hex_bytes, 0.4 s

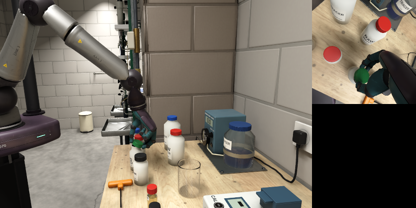R -74 297 752, -43 90 -1, 90 43 11, 33, tips 16 23 124, 24 71 126, 6 71 125, -10 43 56, -22 42 51. Camera 406, 0 20 98, 100 2 0

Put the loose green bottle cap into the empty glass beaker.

6D28A15BE71D80989ECFA800800800800800800800800800800800800800800800
